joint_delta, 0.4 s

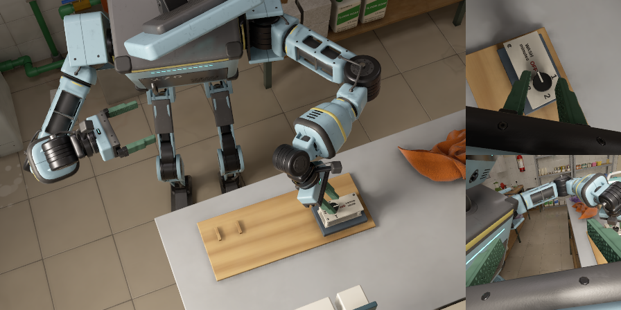R joints 86 31 -17 109 -48 78 -34, 406 -106 335, -33 94 -7, 94 33 6, 110. L joints 130 46 -98 98 -114 104 115, 582 351 102, 23 51 -83, 92 -40 1, 34. Torso joints 369. Camera 1322 68 1659, -51 2 -86, 13 99 -5

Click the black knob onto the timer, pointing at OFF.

R499500499500499500499500 L653432408522642509566500
